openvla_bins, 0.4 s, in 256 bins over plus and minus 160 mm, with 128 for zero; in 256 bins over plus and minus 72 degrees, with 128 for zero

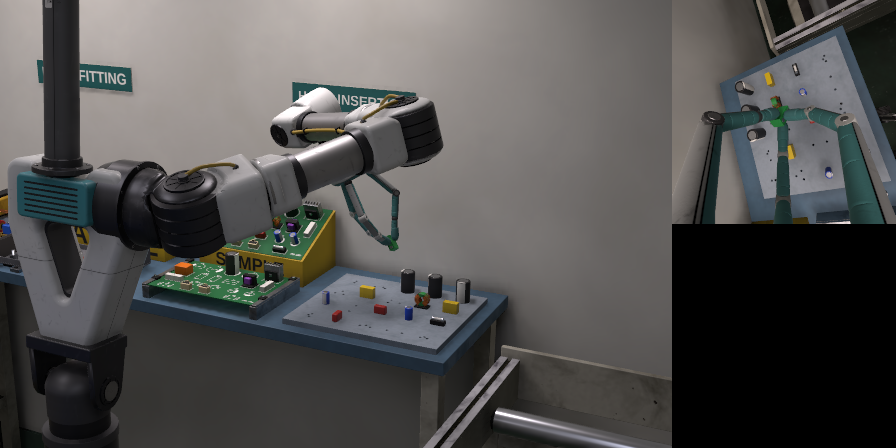R 103 31 2036, 49 86 18, -86 50 -8, 8, tips 0 -13 198, 6 2 197, -10 4 198. Base. Camera 1604, 0 -95 -30

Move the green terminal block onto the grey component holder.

110 168 114 85 98 117 0 128 128 128 128 127 128 128 128 128 128 128 128
